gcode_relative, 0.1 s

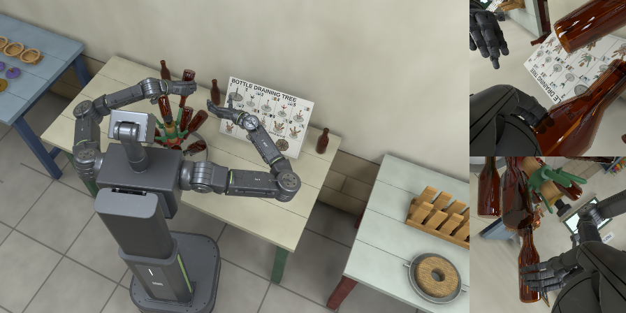R 492 -201 374, 92 39 6, -37 91 -19, 79, tips 12 -7 104, 18 84 106, 4 85 106, -11 86 103, -23 83 88. L 569 -44 362, 87 -12 -47, 21 97 14, 43, tips 13 -9 105, 17 -65 105, 3 -65 105, -10 -65 102, -23 -64 92. Base. Camera -642 -438 1727, 54 8 -84, 13 -99 -1

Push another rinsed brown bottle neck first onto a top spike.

T2 G91 G1 X-1.3 Y0.4 Z-2.3 A0.0 B0.0 C0.0 S28.2
